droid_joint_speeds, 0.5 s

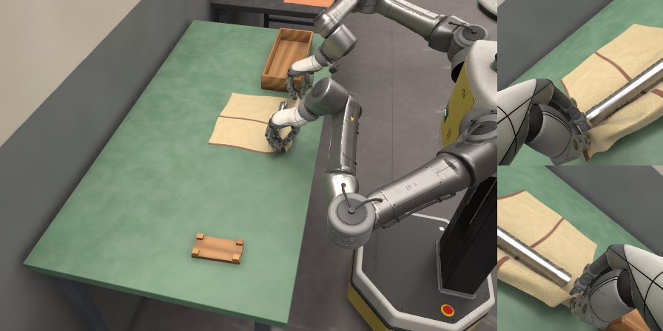R joints 85 53 -66 111 -118 85 -103, 591 -83 49, 1 0 -100, 100 0 1, 0, tips 18 47 132, 25 62 135, 6 61 134, -11 58 131. L joints 60 53 -51 132 47 -98 79, 597 151 40, 1 0 -100, -100 0 -1, 0, tips 18 -46 131, 25 -60 133, 6 -65 135, -11 -60 131. Torso joints 592. Base. Camera 455 1094 894, 18 -68 -71, -97 -25 0

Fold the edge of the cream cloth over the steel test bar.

[0.00, 0.00, 0.00, 0.00, 0.00, 0.00, 0.00, 1.00, 0.000, 0.000, 0.000, 0.000, 0.000, 0.000, 0.000, 0.000, 0.000, 0.000, 0.000, 0.000, 0.02, 0.00, 0.02, -0.01, 0.05, -0.01, -0.01, 1.00, 0.000, -0.003, 0.000, 0.000, 0.002, 0.002, 0.000, 0.000, 0.000, 0.000, 0.002, 0.000, 0.000, 0.000, 0.000, 0.000]
